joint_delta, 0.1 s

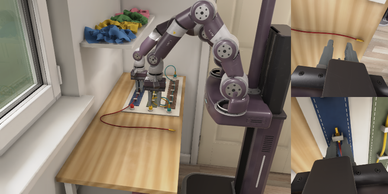R joints 4 38 30 70 -1 43 88, 526 -222 24, -1 -1 -100, -100 2 1, 14. L joints -11 20 4 120 0 35 -80, 392 127 129, 0 0 -100, -100 1 0, 30. Torso joints 650. Base. Camera 271 1200 713, 13 -88 -46, -99 -15 0

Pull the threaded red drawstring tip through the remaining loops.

R481500500500499500520500 L501500500500500499499500 B500500500
